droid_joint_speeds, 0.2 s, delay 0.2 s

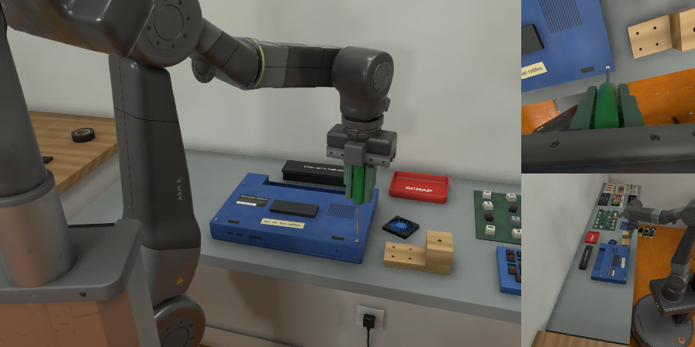R joints 47 16 88 0 76 -19, 287 -343 975, 0 0 -100, -47 -88 0, 24. Torso joints 326. Base. Camera -486 -192 1438, 88 3 -47, 0 -100 -5

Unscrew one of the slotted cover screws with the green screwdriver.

[0.00, -0.02, 0.05, -0.02, -0.06, 2.28, 1.00, 0.000, 0.000, 0.000, 0.00]
